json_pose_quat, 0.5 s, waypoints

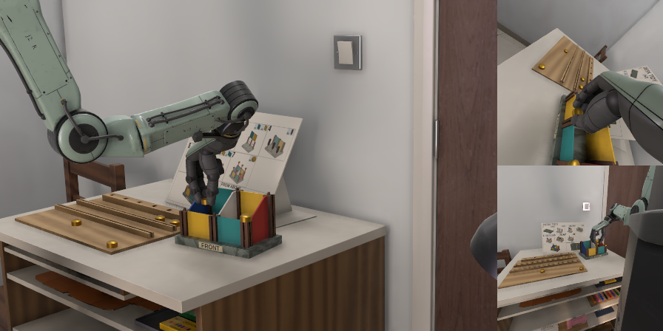R 453 288 130, 2 5 -100, -51 86 3, 16, tips 20 39 149, 31 73 150, 7 75 150, -14 52 68. Base. Camera 451 -1491 581, 6 98 -21, 100 -6 -4
{"arm": {"position": [0.453, 0.288, 0.130], "rotation": [0.018, -0.265, 0.964, 0.020], "gripper": 0.016, "thumb": [0.020, 0.039, 0.149], "index": [0.031, 0.073, 0.150], "middle": [0.007, 0.075, 0.150], "ring": [-0.014, 0.052, 0.068]}, "base": [0.000, 0.000, 0.000]}

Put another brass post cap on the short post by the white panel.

{"arm": {"position": [0.466, 0.296, 0.111], "rotation": [0.016, -0.297, 0.955, 0.021], "gripper": 0.001, "thumb": [0.021, 0.052, 0.145], "index": [0.029, 0.064, 0.147], "middle": [0.007, 0.068, 0.147], "ring": [-0.014, 0.051, 0.067]}}
